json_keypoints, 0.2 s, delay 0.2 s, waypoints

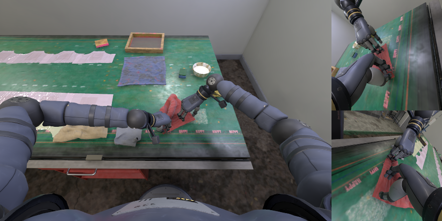R 506 -119 897, 0 2 -100, -37 93 1, 48, tips 15 15 125, 24 78 125, 6 78 125, -10 40 66, -21 39 60. L 431 8 890, 3 -3 -100, -57 82 -4, 0, tips 17 -41 123, 25 -55 126, 7 -53 125, -10 -43 56, -22 -42 51. Base. Head 0 55. Camera 122 0 1500, 57 0 -82, 0 -100 0
{"right": {"points": [505.8, -120.7, 1016.7, 518.3, -150.4, 896.2, 492.9, -87.3, 897.2], "thumb": [15.1, 15.2, 124.8], "index": [23.9, 78.1, 125.3], "middle": [6.4, 78.3, 125.4], "ring": [-9.5, 40.2, 66.1], "little": [-21.2, 39.2, 59.7]}, "left": {"points": [427.9, 12.1, 1010.2, 425.4, 16.5, 889.9, 436.9, 0.2, 890.7], "thumb": [17.1, -40.5, 122.8], "index": [24.5, -55.1, 125.6], "middle": [6.8, -53.0, 124.8], "ring": [-10.0, -43.2, 56.0], "little": [-22.1, -41.6, 51.3]}, "base": [0.0, 0.0, 0.000], "head": [0.001, 0.960]}

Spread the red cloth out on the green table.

{"right": {"points": [506.3, -120.4, 1013.0, 518.4, -150.3, 892.6, 493.1, -87.4, 893.5], "thumb": [15.2, 15.0, 124.8], "index": [23.4, 77.7, 125.2], "middle": [6.4, 78.1, 125.3], "ring": [-9.7, 40.2, 65.6], "little": [-21.0, 39.2, 59.7]}, "left": {"points": [428.1, 11.1, 1008.0, 425.5, 15.5, 887.7, 437.0, -0.8, 888.6], "thumb": [17.4, -56.4, 116.4], "index": [21.5, -43.2, 120.9], "middle": [5.2, -44.5, 120.5], "ring": [-10.1, -43.4, 55.6], "little": [-21.8, -41.7, 51.4]}}
